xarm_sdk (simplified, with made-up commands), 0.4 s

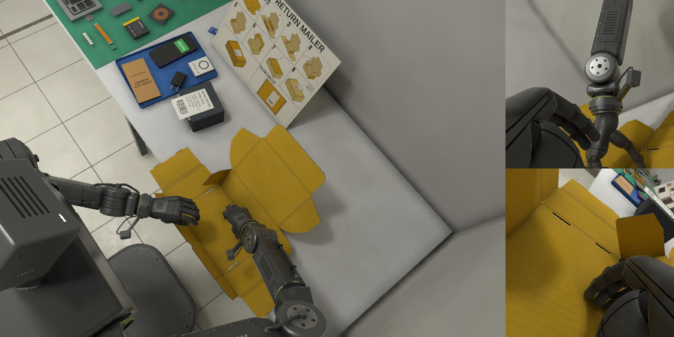R 429 -45 764, -4 1 -100, 18 98 0, 51, tips 12 7 104, 18 72 105, 3 71 104, -10 73 102, -23 75 92. L 325 13 867, 45 -52 -73, -59 44 -68, 25, tips 12 -18 104, 17 -56 105, 4 -56 105, -11 -55 103, -23 -58 92. Base. Camera 213 -225 1934, 30 23 -93, 79 -60 11
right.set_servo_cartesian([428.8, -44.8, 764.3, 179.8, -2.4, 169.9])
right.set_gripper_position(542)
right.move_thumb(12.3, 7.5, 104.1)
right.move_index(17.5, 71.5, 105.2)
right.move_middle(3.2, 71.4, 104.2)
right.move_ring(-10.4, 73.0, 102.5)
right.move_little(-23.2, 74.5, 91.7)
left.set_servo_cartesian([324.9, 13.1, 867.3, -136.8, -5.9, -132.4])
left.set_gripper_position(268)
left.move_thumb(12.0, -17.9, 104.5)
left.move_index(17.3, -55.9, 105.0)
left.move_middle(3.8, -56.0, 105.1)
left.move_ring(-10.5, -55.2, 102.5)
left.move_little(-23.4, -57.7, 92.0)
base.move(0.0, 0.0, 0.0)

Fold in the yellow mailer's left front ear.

right.set_servo_cartesian([426.5, -45.7, 758.0, 180.1, -2.7, 169.9])
right.set_gripper_position(545)
right.move_thumb(12.7, 7.4, 104.3)
right.move_index(17.5, 71.8, 105.3)
right.move_middle(3.5, 72.2, 105.3)
right.move_ring(-10.4, 73.1, 102.5)
right.move_little(-23.1, 74.5, 91.7)
left.set_servo_cartesian([268.6, 94.1, 851.1, -145.6, -6.0, -121.4])
left.set_gripper_position(135)
left.move_thumb(12.6, -26.3, 104.4)
left.move_index(17.3, -51.3, 105.0)
left.move_middle(3.8, -51.5, 105.1)
left.move_ring(-10.5, -52.0, 102.5)
left.move_little(-23.3, -54.6, 91.9)
base.move(-0.1, -0.1, 0.0)
